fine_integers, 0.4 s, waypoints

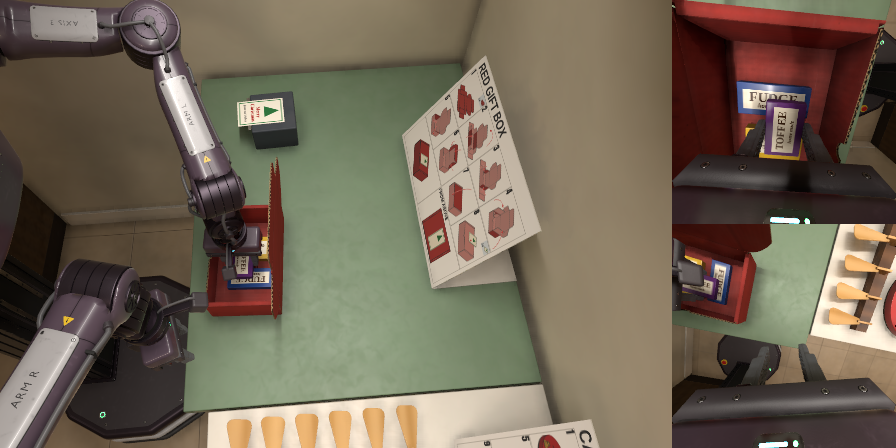R 368 -190 202, 13 -1 -99, 28 -96 5, 40. L 442 27 41, 0 1 -100, -100 7 0, 49. Base. Camera 615 -416 1055, 4 45 -89, 100 -9 0
36827,-18970,20179,30744,4480,2014,3968,44235,2671,4127,-21405,22937,51,4909,0,0,0

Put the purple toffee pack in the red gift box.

36789,-19097,20158,30670,4456,2093,3968,44201,2627,3704,-21382,22945,7,6409,42,10,1
